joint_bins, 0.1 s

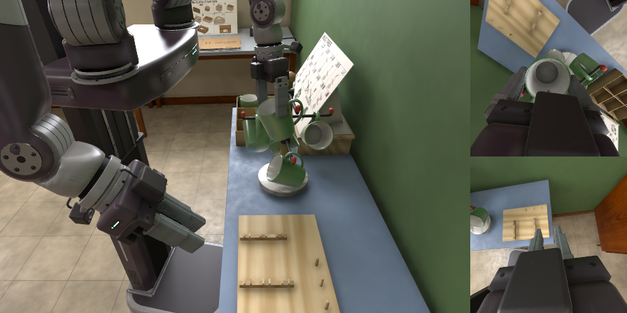R joints 71 26 39 106 -95 -45 12, 312 -440 352, 68 18 -71, 26 -97 0, 26. L joints -29 9 55 90 14 18 -127, 370 -2 340, 8 -13 -99, -59 79 -15, 86. Torso joints 934. Base. Camera 446 -699 686, -20 79 -58, 97 22 -4

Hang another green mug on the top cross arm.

128 128 128 128 128 128 128 71 124 121 140 127 84 117 174 163 128 128 128 128
